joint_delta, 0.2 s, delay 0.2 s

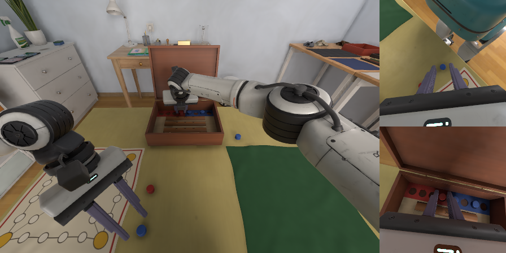R joints 91 -8 -104 41 -106 58 52, 717 42 32, 57 5 -82, 10 -100 0, 26. L joints 76 60 -71 137 109 -83 -48, 249 127 61, -24 -35 -91, -82 57 0, 40. Torso joints 215. Base. Head 0 42. Camera 154 0 431, 74 0 -67, 0 -100 0

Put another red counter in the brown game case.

R515510504523502512509500 B500500500
